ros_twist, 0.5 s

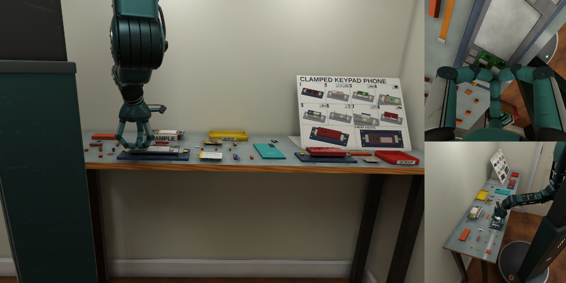R 188 227 31, 0 -1 -100, -64 -76 0, 11, tips 0 -14 137, 12 7 136, -12 7 137. Base. Camera -186 -543 296, 65 71 -28, 75 -67 3

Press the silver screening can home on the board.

twist: {linear: {x: 0.000, y: 0.000, z: 0.000}, angular: {x: 0.00, y: 0.00, z: 0.00}}
gripper: {position: 0.000}
thumb: {thumb_x: 0.000, thumb_y: 0.015, thumb_z: 0.000}
index: {index_x: -0.012, index_y: -0.009, index_z: 0.000}
middle: {middle_x: 0.012, middle_y: -0.006, middle_z: 0.000}
cmd_vel: {linear: {x: 0.000, y: 0.000}, angular: {z: 0.000}}
